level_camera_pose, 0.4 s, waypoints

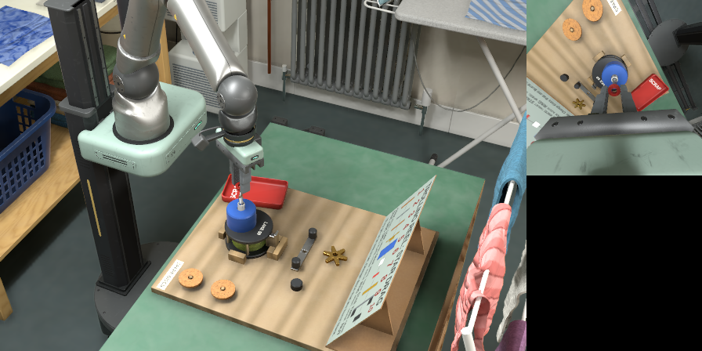R -55 1000 1140, 0 100 0, -57 0 82, 22. Camera 1190, -1 65 76, 100 1 0
R486750535500600500443500582022

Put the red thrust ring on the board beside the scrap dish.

R511771554500600500443500582019
